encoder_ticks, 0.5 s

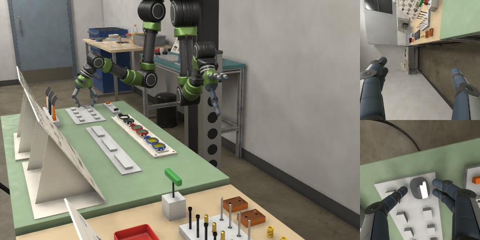R joints -17 3 117 -14 -83 -161, 508 -116 907, 0 0 -100, -100 9 0, 50, tips 0 -34 146, 12 33 146, -12 33 147. L joints 80 0 140 0 -108 0, 163 690 1087, 17 94 -31, -5 -31 -95, 126, tips 0 75 145, 12 -74 147, -12 -74 147. Torso joints 619. Base. Camera 862 1908 1429, -39 -87 -30, -91 41 -2
1851,2085,3384,1883,1102,220,50,0,-34,146,12,33,146,-12,33,147,2962,2045,3644,2051,818,2046,126,0,75,145,12,-74,147,-12,-74,147,619,0,0,2048

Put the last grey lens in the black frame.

1851,2084,3384,1883,1104,220,36,0,-27,146,12,25,147,-12,25,147,2962,2045,3644,2051,818,2046,126,0,75,145,12,-74,147,-12,-74,147,619,0,0,2048
